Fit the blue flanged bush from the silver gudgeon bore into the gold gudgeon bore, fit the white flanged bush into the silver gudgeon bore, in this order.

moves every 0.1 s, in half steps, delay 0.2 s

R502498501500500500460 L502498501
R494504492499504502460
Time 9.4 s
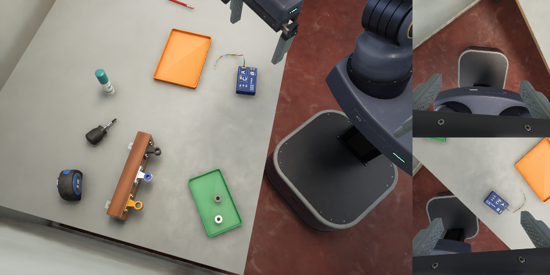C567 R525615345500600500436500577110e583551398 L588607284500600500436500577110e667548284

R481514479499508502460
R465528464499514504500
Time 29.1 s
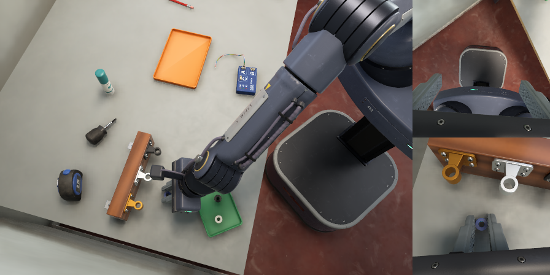C567 R480683282450586496492500600018e554582327 L588592284500600500436500577110e667533284

R496426499
R487412494
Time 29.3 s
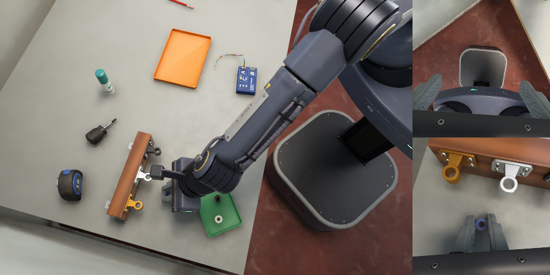C567 R480681282450586496492500600018e554581327 L588592284500600500436500577110e667533284

R463424478
R443454467
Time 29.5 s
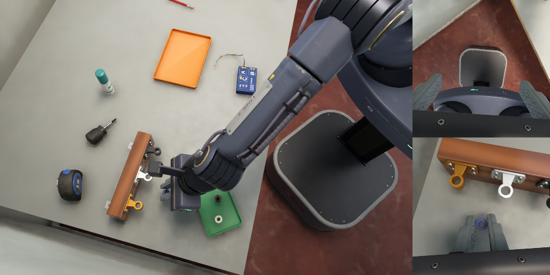C567 R480674282450586496492500600018e555577329 L588592284500600500436500577110e667533284

R439484466
R451504474
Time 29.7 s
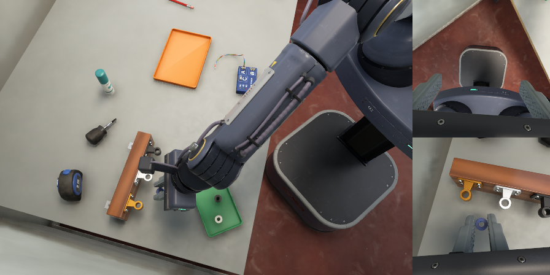C567 R476665280450586496492500600018e554576331 L589592284500600500436500577110e667533284

R473512485
R491512495
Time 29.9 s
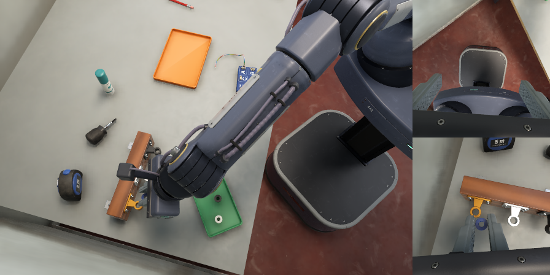C567 R469663276450587496492500600018e550583330 L588592284500600500436500577110e667533284

R499508497
R500506500
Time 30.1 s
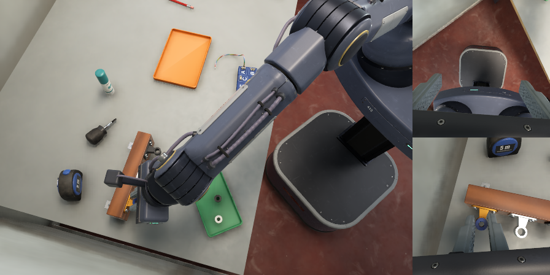C567 R466665274450587496492500600018e549590329 L588592284500600500436500577110e667533284

R502502501
hold
